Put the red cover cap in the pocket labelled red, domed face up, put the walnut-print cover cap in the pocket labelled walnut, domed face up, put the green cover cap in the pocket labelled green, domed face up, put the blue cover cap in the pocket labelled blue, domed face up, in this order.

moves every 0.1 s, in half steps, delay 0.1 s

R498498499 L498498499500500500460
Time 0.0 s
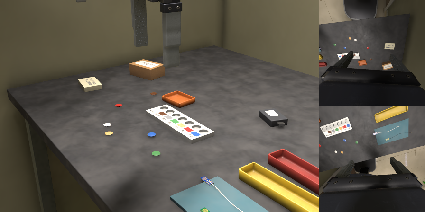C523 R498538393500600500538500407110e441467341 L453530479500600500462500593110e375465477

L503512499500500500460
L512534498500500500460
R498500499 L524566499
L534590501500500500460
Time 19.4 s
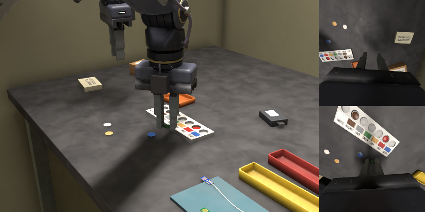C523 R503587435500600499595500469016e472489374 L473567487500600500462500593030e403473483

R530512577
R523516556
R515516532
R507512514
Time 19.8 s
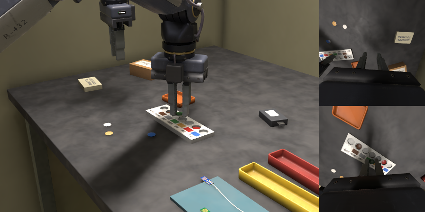C523 R510590452500600499595500469016e475501389 L473567487500600500462500593030e403473483

hold
hold
hold
hold
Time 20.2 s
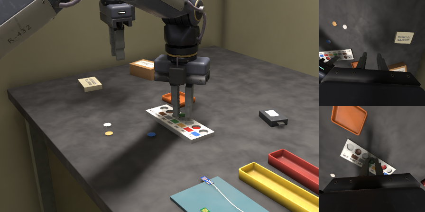C523 R511591453500600500595500469016e475502389 L473567487500600500462500593030e403473483

hold
R498504499
R500510500
R501510498
R501504498500500500514
R499500497
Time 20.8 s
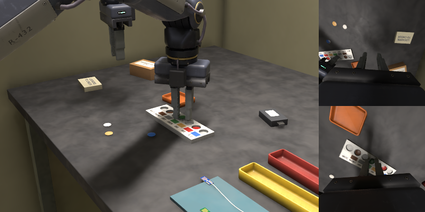C523 R511593453500600500595500469016e476503390 L473567487500600500462500593030e403473483

hold
hold
hold
hold
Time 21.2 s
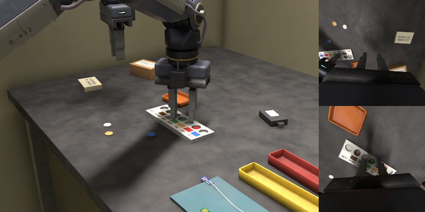C523 R511593453500600500595500469030e476503390 L473567487500600500462500593030e403473483

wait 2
R496490499504494500500
R494482498511488500500
R487474490515482500500
R480472481520476499500
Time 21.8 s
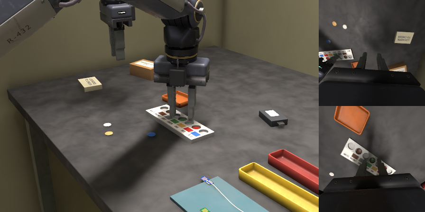C523 R510590452500600506597501476030e476500385 L473567487500600500462500593030e403473483

R469476475522474498500e506470427
R463484468522476500500
R460492467522474500500
R458498466522474500500 L498498499
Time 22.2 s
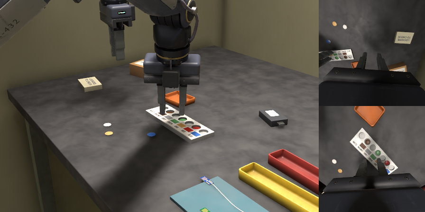C523 R503587447498598521600503495030e476493370 L473567487500600500462500593030e403473483

R458506466522474500500
R460510467522474500500
R465512473522474500500
R475512481522476500500
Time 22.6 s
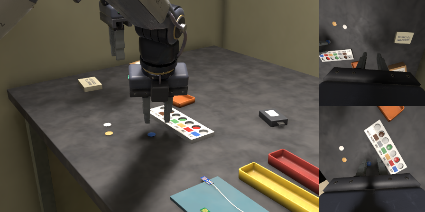C523 R495588440493593535599502514030e477493356 L473567487500600500462500593030e403473483

R485512490515484500500
R493508495509490499500
R497502501
R498500499
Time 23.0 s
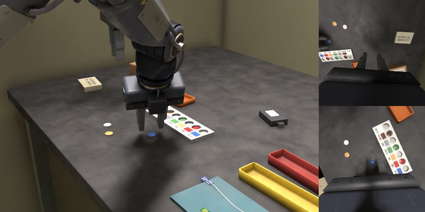C523 R493590439490590541597500523030e479495351 L473567487500600500462500593030e403473483

hold
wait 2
R500510500
R500520500
R500522500
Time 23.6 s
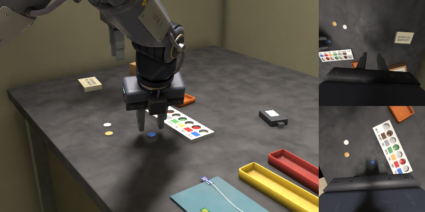C523 R493592439490591541597500522030e480496352 L473567487500600500462500593030e403473483

R500514500
hold
R498502499
R498502499500500500485
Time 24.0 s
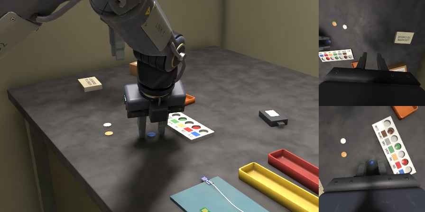C523 R494594439490591541597500522030e481497352 L473567487500600500462500593030e403473483

hold
hold
hold
hold
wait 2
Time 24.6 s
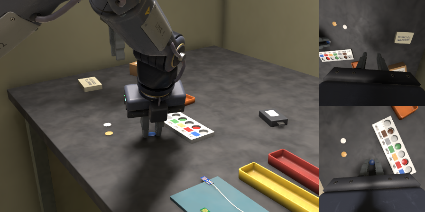C523 R494594439490591541597500523016e481497352 L473567487500600500462500593030e403473483

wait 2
R497498501
R497492501
R498484499
R498476499
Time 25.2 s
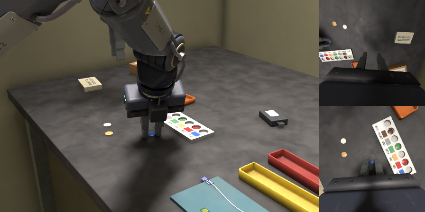C523 R493594439490591541597500523016e481497352 L473567487500600500462500593030e403473483

hold
R500492500
hold
hold
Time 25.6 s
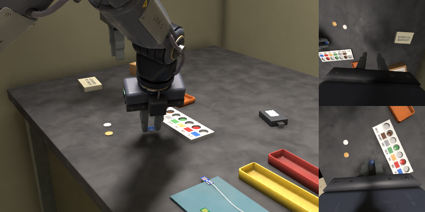C523 R494591439490591541597500523016e480496352 L473567487500600500462500593030e403473483

hold
R498506499 L501504492495492502500
R498514499 L502508484490484504500
R498514499 L503514475484478507500
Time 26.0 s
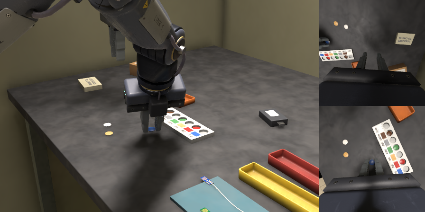C523 R494593439490591541597500522016e480496352 L474568485498600496457503590030e404474484

R498510499 L506516468481474510500
R498506499 L509518462480472511500
R498504499 L509520462480470511500
L508520464481470510500
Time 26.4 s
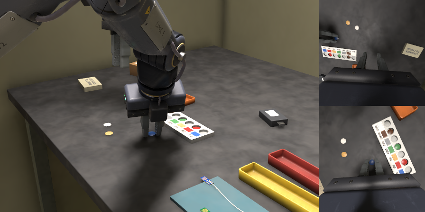C523 R494594439490591541597500523016e481497352 L476572478493598482440510579030e410477485

R498498499500500500506 L509520463479468509500
L509518462479470509500
L509518463479470509500
L509518462481470510500
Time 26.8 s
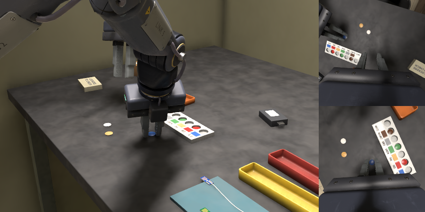C523 R494594439490591541597500523016e481497352 L477575472492594468425515565030e413480486

L509518463480470511500
L510518463478470511500
L510518465479472509500
R497500501 L510518463481470510500
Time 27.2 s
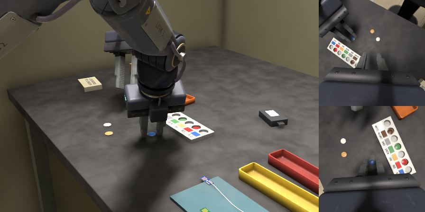C523 R494594439490591541597500523022e481497352 L480580463494587452411517542030e418485488

R497500503 L510518463481470510500
L510518463479470509500
L510518465479470509500
L510518463478470511500
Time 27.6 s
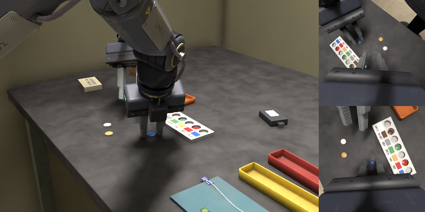C523 R493594440490591541597500522022e481497353 L483584456500579439403514519030e421489491

R498500499500500500490 L512518464480470511500
L512518466481470510500
L512516466481470510500
L510516470479470509500
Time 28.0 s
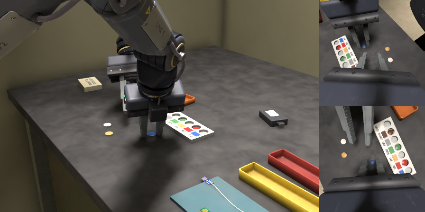C523 R493594440490591541597500522017e481497353 L485588449508570429400507496030e423493493

L508514475481472510500
L505510483484476507500
L503504488490482504500
L500500494495490502500
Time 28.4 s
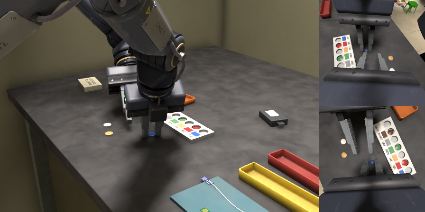C523 R493594440490591541597500522016e481497353 L487590445517562424402501479030e423496497

hold
hold
hold
hold
L503500488
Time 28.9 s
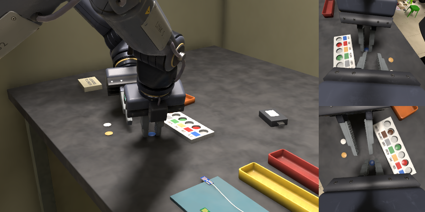C523 R493594440490591541597500522016e481497353 L487590444518562423403500477030e423497497

L505502476
L506506470
L504510474
L502510484
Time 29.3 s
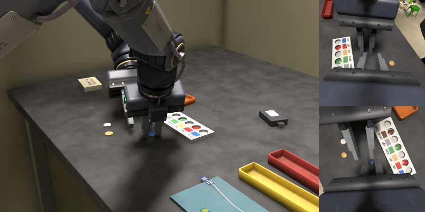C523 R493594440490591541597500523016e481497353 L488591440518562423403500477030e426498495

L502508490
L500506496
L499504497
L498504499
